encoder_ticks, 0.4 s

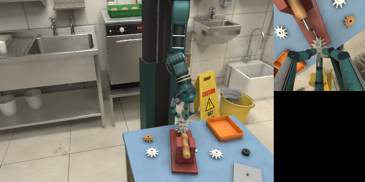R joints 34 0 120 25 -88 144, 380 -146 991, 0 -1 -100, -99 -14 0, 20, tips 0 -18 152, 15 9 153, -17 10 153. Torso joints 830. Base. Camera 1061 -639 1591, -80 33 -50, 39 92 -2
2433,2044,3412,2333,1048,3690,20,0,-18,152,15,9,153,-17,10,153,830,0,0,2048

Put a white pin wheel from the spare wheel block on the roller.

2433,2040,3402,2334,1064,3683,5,0,-16,151,11,7,150,-12,7,150,830,0,0,2048
